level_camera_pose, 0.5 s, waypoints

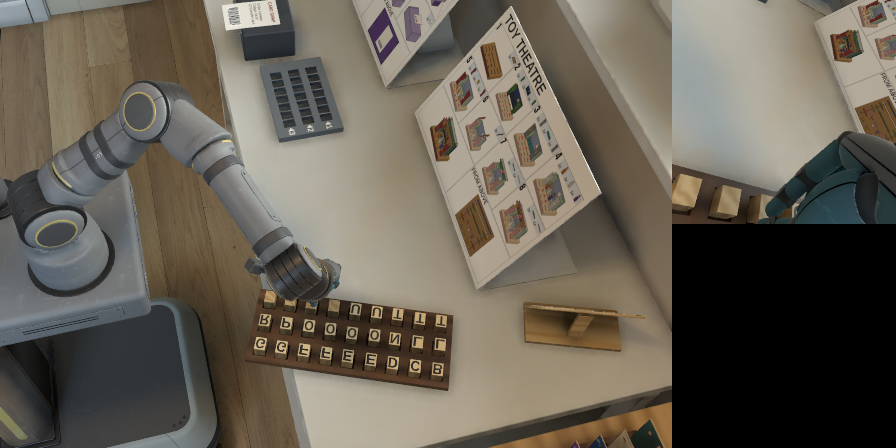R 6 1172 612, -10 99 -13, 61 16 78, 0, tips 13 31 105, 13 47 105, 5 37 62. Base. Camera 1255, 3 84 54, 100 -3 0
R502793403490599487561516578000t500500500i500500500m500500500 B500500500

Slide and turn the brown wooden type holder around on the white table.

R527794381494600498597506523000
